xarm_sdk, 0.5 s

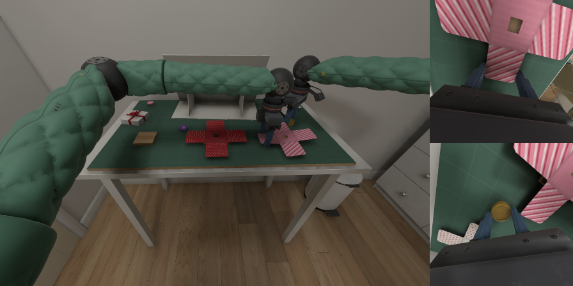R 769 -348 38, 2 -2 -100, -69 72 -3, 40. L 643 -204 29, -1 1 -100, -100 -1 1, 64. Base. Head -1 39. Camera 147 -6 412, 77 -1 -64, -1 -100 0
right.set_servo_cartesian([768.8, -348.0, 38.3, -178.4, 0.3, -136.1])
right.set_gripper_position(312)
left.set_servo_cartesian([642.8, -204.2, 29.3, 179.4, 0.8, -89.5])
left.set_gripper_position(492)
base.move(0.0, 0.0, 0.0)
head.move(-0.8, 38.9)

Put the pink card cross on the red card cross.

right.set_servo_cartesian([772.1, -351.2, 36.9, -180.1, 0.3, -136.1])
right.set_gripper_position(420)
left.set_servo_cartesian([642.8, -204.0, 29.8, 179.3, 0.9, -89.5])
left.set_gripper_position(616)
